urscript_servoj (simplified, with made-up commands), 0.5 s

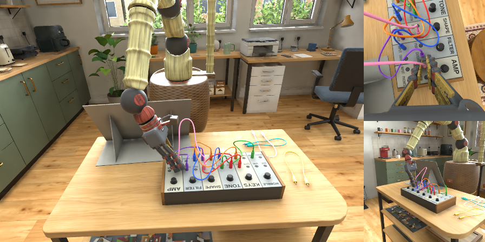R joints 14 35 30 83 41 44 51, 636 -19 88, 6 45 -89, 99 -13 0, 10. Torso joints 246. Base. Camera 1210 -8 576, -88 1 -48, 3 100 -4
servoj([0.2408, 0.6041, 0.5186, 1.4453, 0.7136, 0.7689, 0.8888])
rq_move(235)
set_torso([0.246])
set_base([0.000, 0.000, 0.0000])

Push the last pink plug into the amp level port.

servoj([0.2413, 0.5924, 0.5242, 1.4585, 0.7198, 0.7699, 0.8830])
rq_move(204)
set_base([0.000, 0.000, 0.0001])
